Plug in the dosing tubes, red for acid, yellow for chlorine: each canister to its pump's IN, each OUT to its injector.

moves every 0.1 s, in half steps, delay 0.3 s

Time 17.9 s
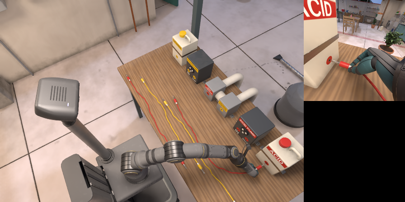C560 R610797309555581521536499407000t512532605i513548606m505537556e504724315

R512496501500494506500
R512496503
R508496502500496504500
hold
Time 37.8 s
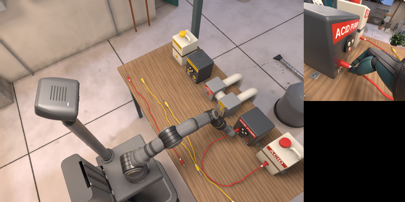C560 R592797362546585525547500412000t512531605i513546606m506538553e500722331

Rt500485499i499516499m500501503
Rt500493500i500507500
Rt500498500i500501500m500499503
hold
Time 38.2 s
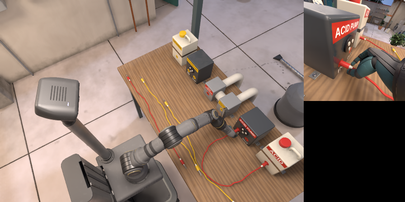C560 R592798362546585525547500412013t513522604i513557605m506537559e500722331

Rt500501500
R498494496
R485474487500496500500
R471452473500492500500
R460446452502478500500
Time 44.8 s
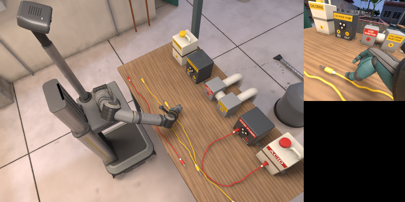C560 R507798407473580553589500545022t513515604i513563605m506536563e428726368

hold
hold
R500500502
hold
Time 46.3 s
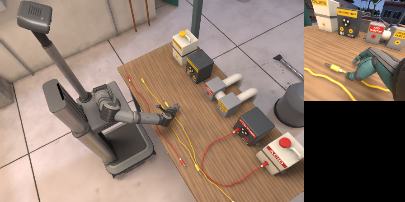C560 R504803412473580553589500545022t513515604i513563605m506536563e427727368

R471536531498518500500t500504500i500496500
R481530521t500504500i500496500
R489518514500506500500t500504500i500496500
Rt500504500i500496500
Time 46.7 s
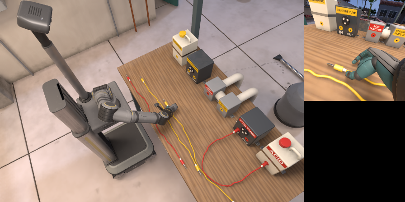C560 R501805415477581554592500538017t513519604i513560605m506536563e424725367

Rt499504500i500495500
Rt499504500i500495500
Rt499504500i500494500
Rt499505500i500494500
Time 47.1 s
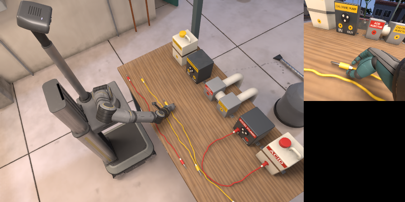C560 R499808417480581555594500533011t513522604i513557605m506536563e423725366

Rt499505500i500493500
R498506502t500505500i501491499
Rt500505500i501490499
Rt500505500i501490499
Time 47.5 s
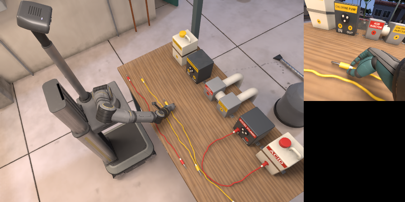C560 R499808417481581555594499533006t513526605i513554606m506536563e423726366

Rt499501499i500495498
Rt500507497i502489496m500500499
Rt500516494i503481493m500500497
R500488506t500518494i503480492
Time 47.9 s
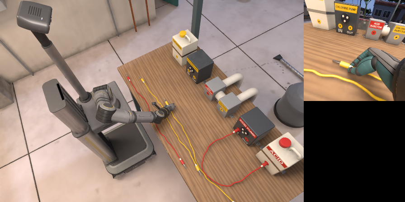C560 R499808417481581555594500533000t514531605i513549607m506536563e423726366

R500460510500502500500t500517495i502483493m500500497
R499438526500512500500m500500497
R496432548500526500500t501513496i500488495
R491448572500538500500t501508498i501491497m500500497
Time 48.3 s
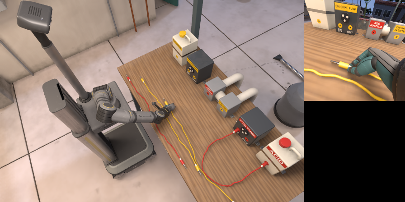C560 R499808417480581555594500533000t514530605i516545606m506536560e423725367

R488468584500546500500t501509498
R488484588500548500500t502510497i502489496m500500498
R488492588500550500500t502511497i502487496m500500498
R490494588500550500500t502512496i502486495
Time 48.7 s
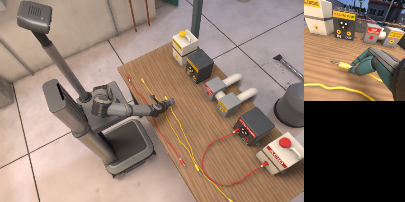C560 R499798424487581557597500522000t512531605i514547606m506537557e418717371

R488496590500550500500t502513496i502485495m500501498
R488496590500548500500t502515495i502484494
R490494590500548500500
R490494590500550498500m500501499
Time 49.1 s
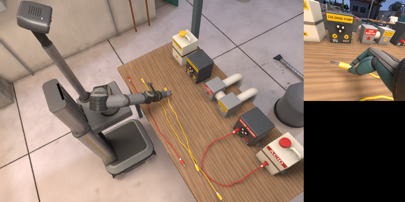C560 R497796438503581558600500495000t512531605i514547606m506537555e417713376

R490494590500550498500e576490580
R490494590500550498500e578496588
R490492590500550500500e578502598
R490492590498548500500e577512606
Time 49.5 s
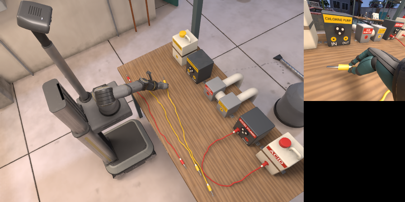C560 R496795455521581555593500464000t511531605i519545606m506538553e429710387

R488492592498548500500t504512496i497488495e575522610
R488494592498548500500t504511497i497489496
R488494594500550500500t504508498i497492497m500499501
R490496594500550500500m500499502
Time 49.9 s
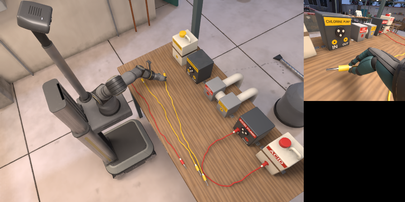C560 R495794467534581548582500442000t510532605i519545606m506538553e438710398

R493498596500548500500
R505504600498546500500t505509498m500500502
R525516605498542500500
R542526596498534500500t505511497i501491497
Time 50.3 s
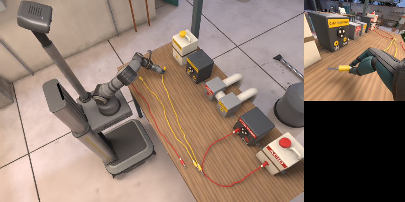C560 R494793482546581537562500422000t508530605i515545606m506537554e449716417

R553532573500522498500t505512497i501490497
R546526546t505513496i501489496m500500499
R531516521t505514496i501488496m500500498
Rt506515495i502486495
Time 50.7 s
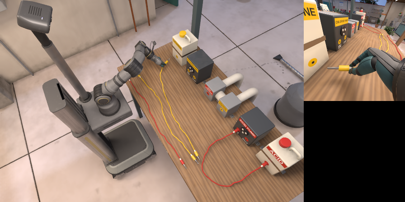C560 R498796499553582522540499408000t508530605i515544606m506537556e454731442

Rt506512497i502489496
Rt505509498i501492498
R500498500500500500500m500500501
Rm500500502
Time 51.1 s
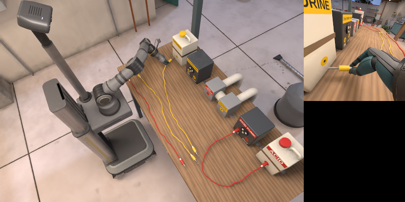C560 R503799503555581521537499407000t508530605i514544606m506538554e454734445

hold
hold
R508496494500504502500
R516494493500506504500
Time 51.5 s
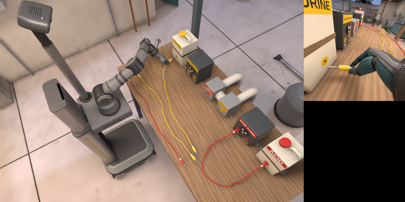C560 R503799504555581521537499407000t508530605i514545606m506537555e454734445

R523492489500508506500e508512498
R522492491500508504500
R520494495500506504500
R516496503
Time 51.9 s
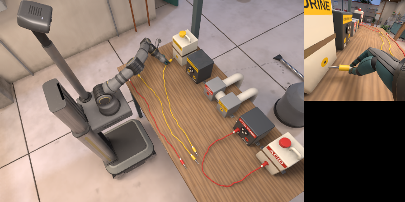C560 R504798503555581520536499407000t508530605i514545606m506537556e455734445

R516498507
R514498511
R505496516500504500500
R497494522500508502500
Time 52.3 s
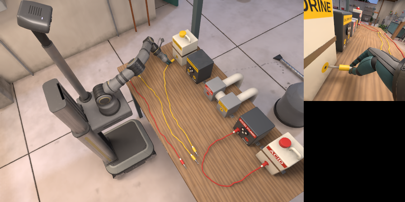C560 R507797502553583518532500405000t508530605i514545606m506537556e455736445

R493496524500508504500
R497496524500508504500
R503498518
R509498514
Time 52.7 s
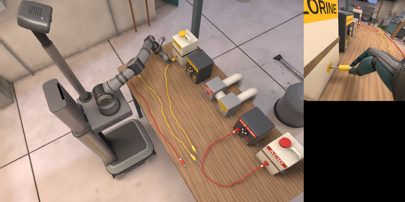C560 R508797505553583517530500405000t508530605i514545606m506537556e455738448

R514500511t505510497i502490497
R516502511500500500500t505511497i502489496
Rt505512497i502487496m500500499
Rt505513496i502486495m500500498
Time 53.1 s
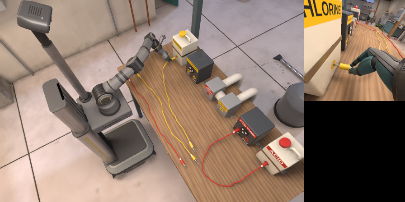C560 R508797508552584515527500404000t508530605i513546606m506537556e453742453

Rt505514496i503485495
Rt505515495i503484494m500500498
hold
hold
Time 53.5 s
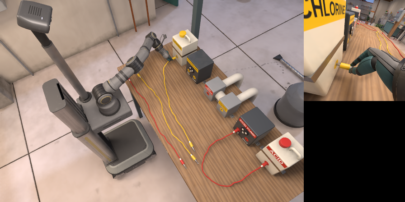C560 R509797509552584514527500404000t509531605i513547606m506538555e452743455

hold
R508500502t504520492i501478490
R512502505t505524490i502474488
R514502509i503473487
R518502511
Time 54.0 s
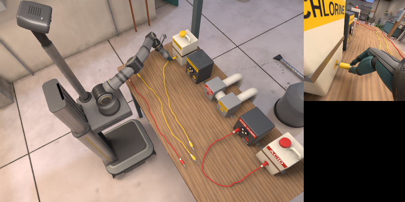C560 R509797509552584514526500404000t510532605i516547607m506538553e452743455

R520502511t507524490
R524502511
R525504513
R529504515
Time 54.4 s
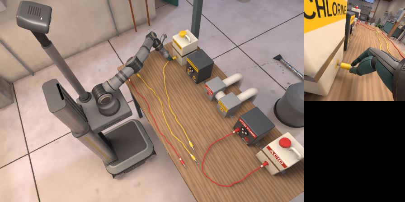C560 R510797510552584514526500403000t508533604i513547606m506538553e452744456

R525504513
R526502511
hold
hold
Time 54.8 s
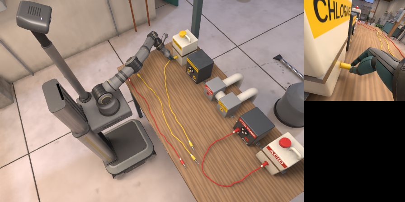C560 R512797511552584514526500403000t507533604i513547606m506538553e451746458

R516504505
R508504500
R502504496
R498504492
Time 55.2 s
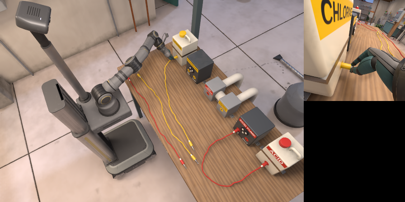C560 R512797512551585513526500403000t507534604i513548607m506538553e450747459

R498504492
hold
hold
hold
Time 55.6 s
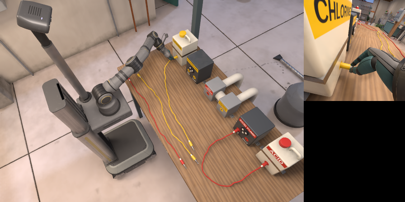C560 R512797511552584514526500404000t508533605i513547606m506538553e451745457

hold
Rt506521491i504477490
Rt504507497i501493497m500499504
Rt504490499i499511499m499501506
R500502498t504485499i499518499m499499508
Rt503483499i499519498m500498504
Ri499512500m500499503
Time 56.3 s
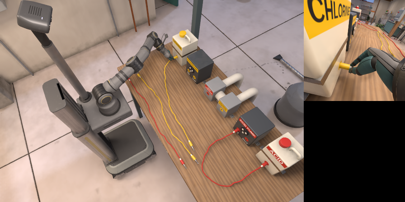C560 R512797511552584515527500404000t509531605i514546606m506537554e452744456

Rt500495500i499504500m500500502
Rt500500501i500500501
hold
hold
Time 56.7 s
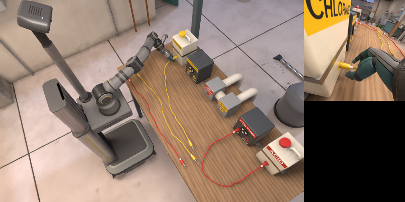C560 R512798511552584515527500404022t513515604i513564605m505536561e452745456

R492486494t500501500i500499500
R477462485500502500500
R468448460500512500500
R469450430500526500500
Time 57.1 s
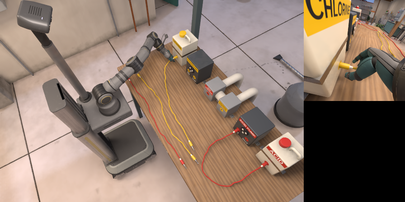C560 R512798511552584515527500404022t513515605i513564606m505536562e452744456

R479466403500538500500e508448450
R489484387498546500500e504452454
R498498382498550500500e502458458
R502504380498552500500e500464462
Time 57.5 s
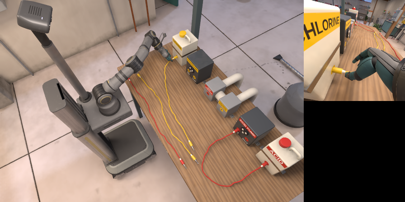C560 R507791506553584512522500402022t513515605i513563606m505536562e453738451

R504508380498552500500e500468462
R504506382498550498500
R504506382498550498500
R504506382498550500500
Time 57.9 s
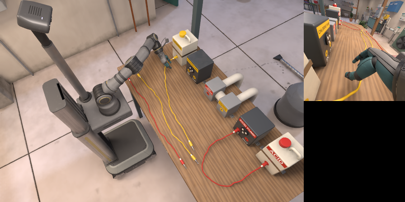C560 R506790487555584497496500400022t513515605i513563606m505536562e453731444

R504508382498552500500e502482460
R504508382498552500500e500484462
R504508382498550498500
R504506382498550498500
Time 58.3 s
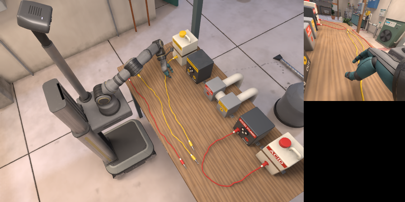C560 R507791465552583480465499406022t513515605i513563606m505536562e454726435

R504508382498550500500
R506506382498550500500
R506508382500550498500
R506508382498550498500
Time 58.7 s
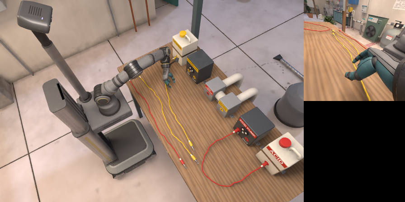C560 R507792447546582467443499418022t513515605i513563606m505536562e454724430

R506508382498550498500
R506508382498550500500
R506508380498550498500
R508508374498548498500
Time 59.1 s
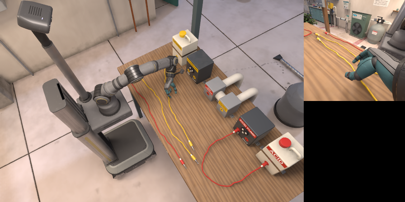C560 R508794428535582455422499438022t513515605i513563606m505536562e456724422

R510510380498542498500
R513510396500532500500
R511510426500520500500
R508506458
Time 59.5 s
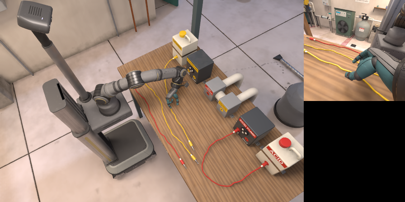C560 R508795408522581446407499462022t513515605i513563606m505536562e457727415

hold
hold
hold
hold
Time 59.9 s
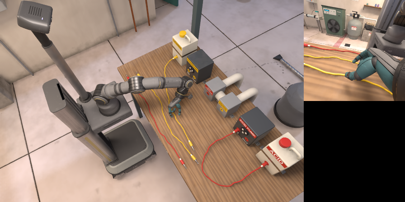C560 R510797394514581443403500476022t513515605i513563606m505536562e459731410

B500496500
B499484500
B499467501
B499454501
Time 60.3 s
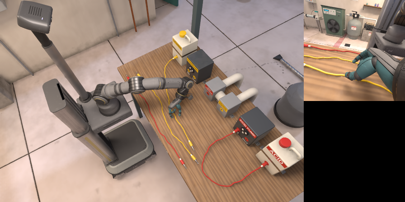C560 R510797393514581443403500476022t513515605i513563606m505536562e459731409

B498448501
B498450501
B499459501
B499473500
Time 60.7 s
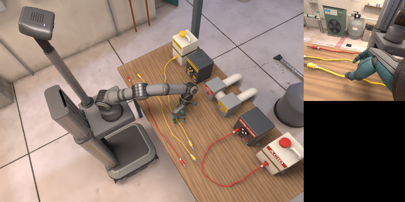C560 R518797377514581443403500476022t513515605i513563606m505536562e467731394

hold
hold
hold
hold
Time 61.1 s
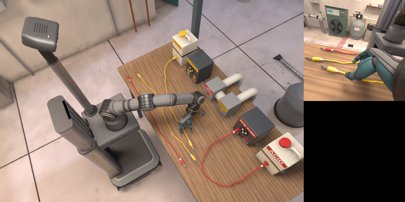C560 R524797366514581443403500476022t513515605i513563606m505536562e472731382

hold
hold
hold
R507512488
